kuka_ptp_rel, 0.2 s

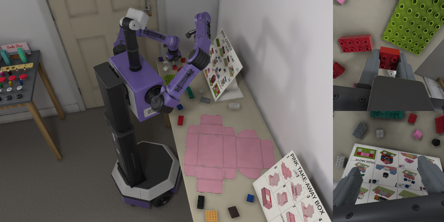R joints 136 7 63 75 105 106 -158, 488 7 316, 0 0 -100, 0 100 0, 94. L joints 87 65 87 123 -62 -104 -3, 417 225 73, 0 0 -100, -100 8 0, 30. Torso joints 682. Base. Camera -421 -1233 1479, 31 60 -74, 86 -51 -5

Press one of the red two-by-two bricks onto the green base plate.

R: PTP_REL {A1 0.06, A2 0.09, A3 0.03, A4 0.14, A5 0.01, A6 -0.03, A7 0.07}
L: PTP_REL {A1 0.08, A2 -1.66, A3 -0.41, A4 1.01, A5 -0.47, A6 0.26, A7 1.06}
L: GRIP(0.0)
SET_base({forward 0.3, left 0.0, turn_left 0.01})
